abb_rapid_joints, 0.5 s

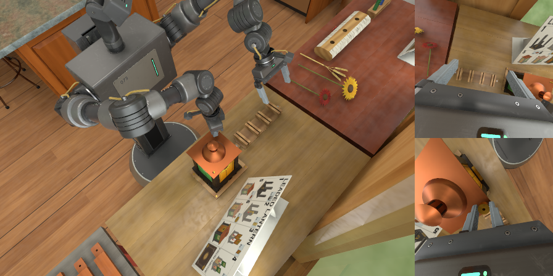R joints 120 -7 -106 91 -69 29 129, 463 50 198, 1 0 -100, -88 48 -1, 25. L joints 138 33 -116 104 -71 12 -25, 589 260 345, 47 0 -88, -6 -100 -3, 110. Torso joints 668. Base. Camera 854 -311 1142, -36 30 -88, 75 66 -8
T_ROB_R: MoveAbsJ [119.9,-7.4,-105.7,91.4,-69.4,28.7,128.9], vmax, fine, tool0;
T_ROB_R: g_MoveTo 24.7;
T_ROB_L: MoveAbsJ [137.8,33.2,-116.5,104.1,-71.1,12.2,-24.9], vmax, fine, tool0;
T_ROB_L: g_MoveTo 109.7;
Set_torso [667.8];
Set_base [0.0,0.0,0.0];

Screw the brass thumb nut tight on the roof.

T_ROB_R: MoveAbsJ [118.2,-7.1,-103.2,91.0,-72.5,27.1,152.5], vmax, fine, tool0;
T_ROB_R: g_MoveTo 36.2;
T_ROB_L: MoveAbsJ [137.8,33.1,-116.5,104.0,-71.1,12.2,-24.9], vmax, fine, tool0;
Set_base [-0.1,0.0,0.0];
